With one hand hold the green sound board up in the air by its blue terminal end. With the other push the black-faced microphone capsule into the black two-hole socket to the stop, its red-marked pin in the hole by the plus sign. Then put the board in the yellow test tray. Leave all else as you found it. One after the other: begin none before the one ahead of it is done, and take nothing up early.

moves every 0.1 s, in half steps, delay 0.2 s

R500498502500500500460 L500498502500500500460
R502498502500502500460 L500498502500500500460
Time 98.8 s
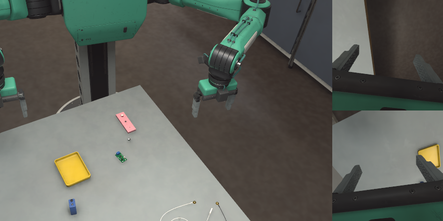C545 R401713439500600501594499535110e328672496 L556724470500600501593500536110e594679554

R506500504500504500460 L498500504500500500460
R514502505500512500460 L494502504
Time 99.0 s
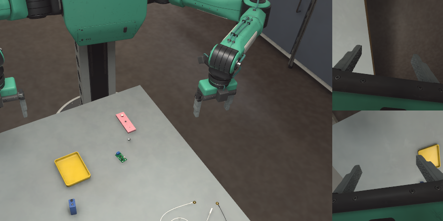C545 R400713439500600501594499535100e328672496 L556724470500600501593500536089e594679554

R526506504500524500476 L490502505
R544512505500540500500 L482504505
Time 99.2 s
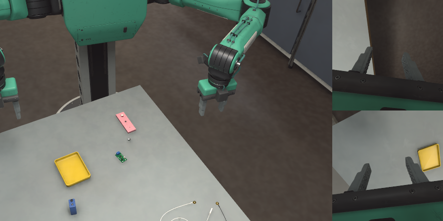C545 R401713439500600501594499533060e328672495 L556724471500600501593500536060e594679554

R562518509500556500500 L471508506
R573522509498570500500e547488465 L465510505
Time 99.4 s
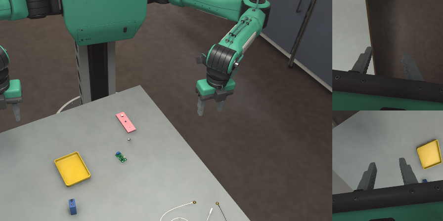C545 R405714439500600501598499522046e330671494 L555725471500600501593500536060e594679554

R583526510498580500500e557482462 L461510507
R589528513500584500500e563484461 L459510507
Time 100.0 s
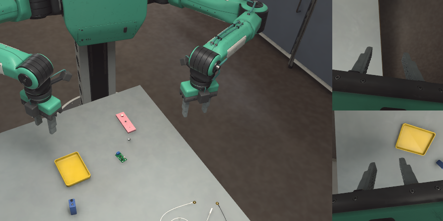C545 R431723442500600501579501439046e346667483 L542729472500600501593499536060e591681550

R591528511500588498500e583492468 L455512507
R591528511500588498500 L457512507
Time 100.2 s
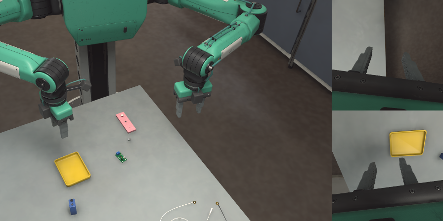C545 R441727443500600500555500416046e354666480 L537730472500600501593499536060e590681549

R591528511498588500500 L457512507
R591530513498586500500 L457510507
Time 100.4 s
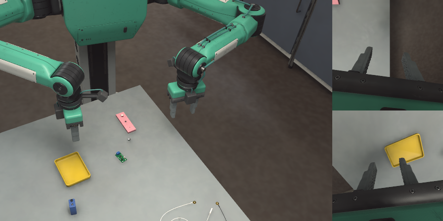C545 R451730443500600501525501403046e362665476 L532732473500600501593499536060e588682547

R589530513498586498500 L457510507
R583534510498582498500e585502486 L461508507
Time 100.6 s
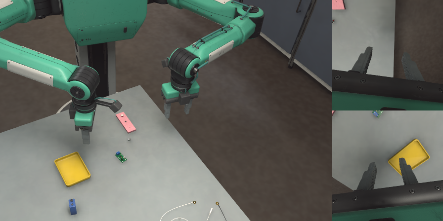C545 R461733444499600500492500400046e371664473 L528733473500600501593499536060e587682545

R573540509500574498500e583504490 L465508505
R560542508500560500500e567512493 L476506504
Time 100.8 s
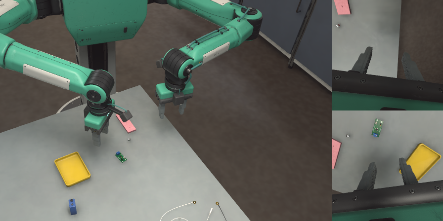C545 R471737445500600500461500408046e381665471 L523734474500600501593499536060e585683543

R542540505498542500500 L484504505
R526534504498526498500 L490500503
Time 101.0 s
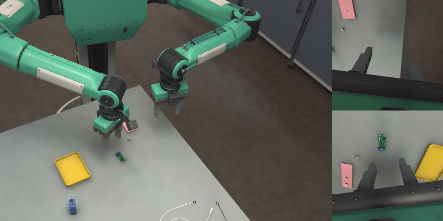C545 R478742446500600501438500421046e390664470 L520735474500600501593499536060e584683541

R512530505500512498500
R504524502500504500500
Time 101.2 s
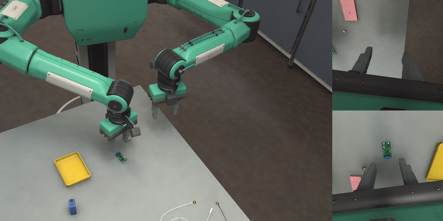C545 R483746446499600500428500430046e395666470 L519736474500600501593499536060e583684541

R500514500
hold
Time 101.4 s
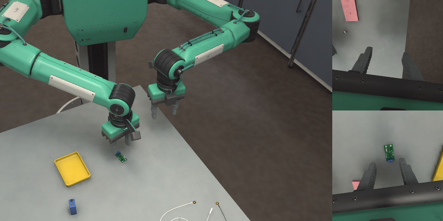C545 R484750447500600500426500433046e397668469 L518736474500600501593499536060e583684540

R498500502
hold
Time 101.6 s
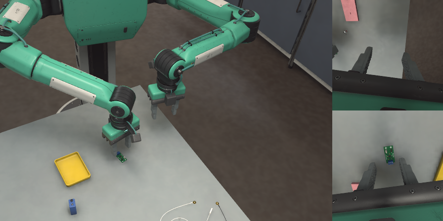C545 R484751446500600500426500433046e398669469 L519736474500600501593499536060e583684540

hold
R500498502
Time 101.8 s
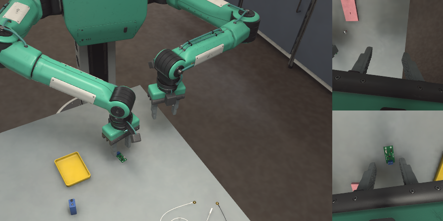C545 R483751447500600500426500433046e397669469 L519736474500600501593500536060e583684540

hold
hold
R500496504 L498496504
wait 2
R498498502
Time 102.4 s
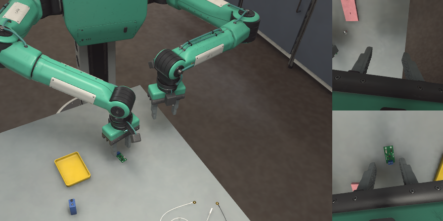C545 R484751447500600500426500433046e397669469 L518736475500600501593499536060e583684540

hold
R498500502
R496508502
R494516502500502500500
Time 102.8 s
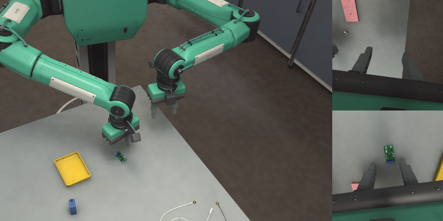C545 R483751447500600500426500433046e397669469 L518736475500600501593499536060e583684540

R492524499
R492526499498502498500
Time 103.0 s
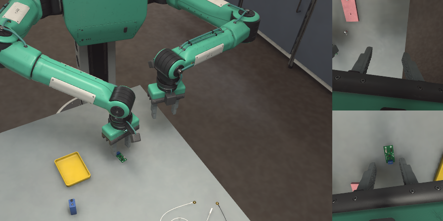C545 R483752447500600500426500433046e397669469 L518736475500600501593500536060e583684540

R496520500
R498512502500502500460
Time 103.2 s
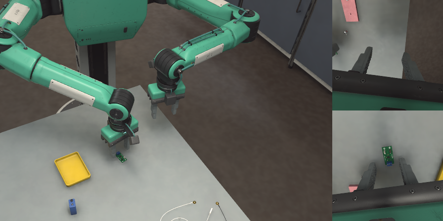C545 R482754447500600500425500434046e397671469 L518736475500600501593500536060e583684540

R500506504500500500460
R500500502500500500460
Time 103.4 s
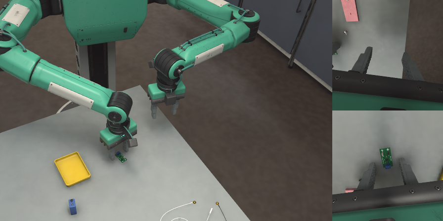C545 R482757446500600499425500434046e396672469 L518736475500600501593499536060e583684540

hold
hold
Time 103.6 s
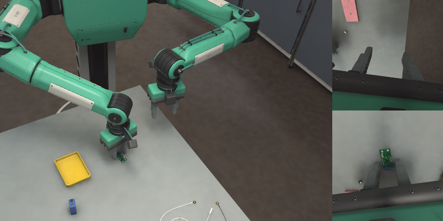C545 R482758446500600500425500434020e397673468 L518736475500600501593499536060e583684540

hold
R500496502
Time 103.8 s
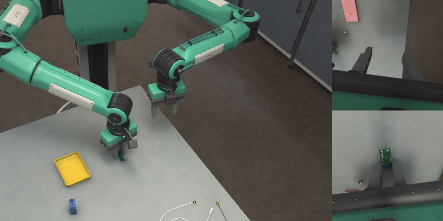C545 R482758446500600500424500434019e397673468 L518736475500600501593499536060e583684540

R500488502
R498478502
R498464502500496498500
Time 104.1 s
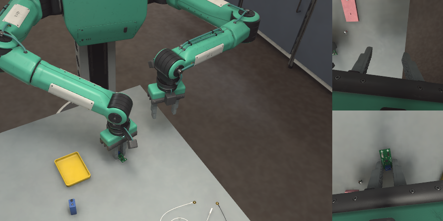C545 R482758446500600500424500434019e397673468 L518736475500600501593499536060e583684540

R498454500500490494500
R493450491499474484500
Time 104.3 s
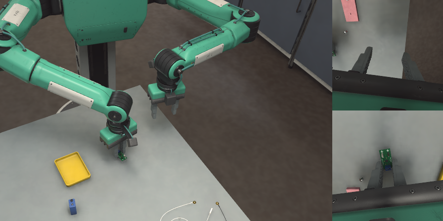C545 R482755446500600500425500434019e396671469 L518736475500600501593500536060e583684540

R487454485496456474500 L496500502500498500466
R484466479493440463500 L480506497500490500500
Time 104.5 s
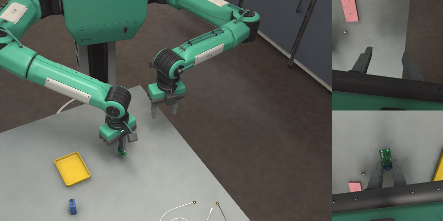C545 R482750446504600500429503430019e394670469 L518736475500600501593500536060e583684540

R482476475487430455500 L461514491500476500500e472502474
R480482472479428452500e405552511 L433526481498460500500e455506461
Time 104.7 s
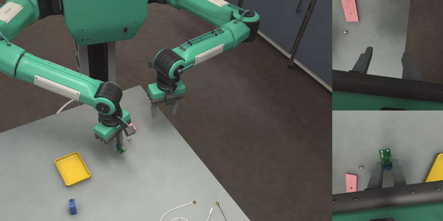C545 R480745444515599500444508417019e387670469 L518736475500600501593500537047e583684540

R478484472474428452500e413554516 L412536475498448500500e442516450
R480484474466432451500 L404546475500442502500e430526445
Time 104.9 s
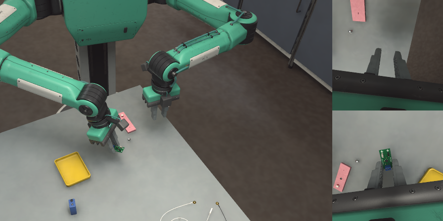C545 R478743441532595501470511405019e376675470 L513738473500600501588499548026e580684538

R480484474461436453500 L412550475498444502500e428528448
R482482477459444457500 L431544483498458500500
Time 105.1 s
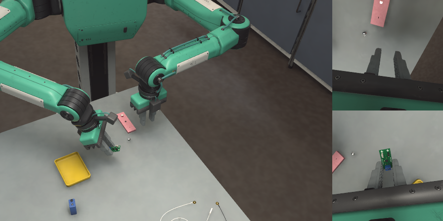C545 R476741438549587501497503400019e366680472 L502743470500600501576499565026e574685532

R485484481463454461500 L457534491498472500500
R493486489474470474500 L482518497
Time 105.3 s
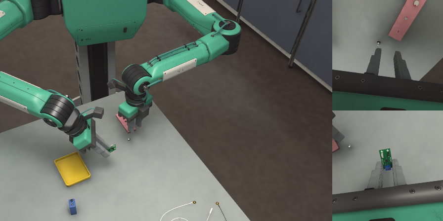C545 R474740435563578502520486403019e358687474 L493749467500600500562500579026e566688527

R498494496485486487500 L498510500500496502500
L502502502500500502500
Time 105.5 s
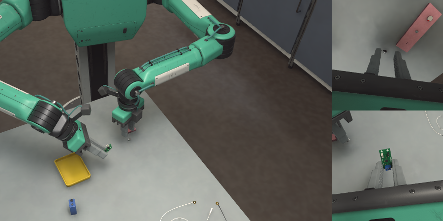C545 R472738432572569502531471409019e353694477 L489752466501600500555500584026e562690524

R500498502
L500498504
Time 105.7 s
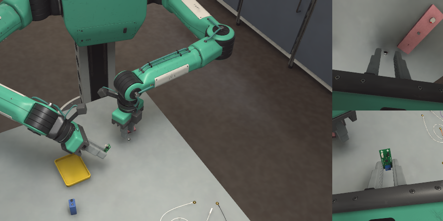C545 R472738432575566502533466412019e351697477 L489753466500600500554500584026e561691524

hold
hold
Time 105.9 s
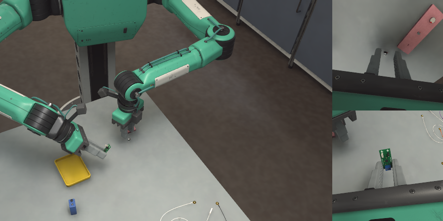C545 R472738432575566502533466412019e351697478 L489753466500600500555500584026e561691524

hold
R504498504500498500500 L504498502
R506498504
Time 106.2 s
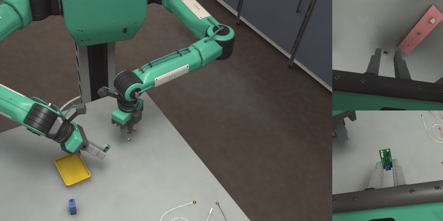C545 R472738432575566502533466412019e351697478 L489753466500600500555500584026e561691524

hold
hold
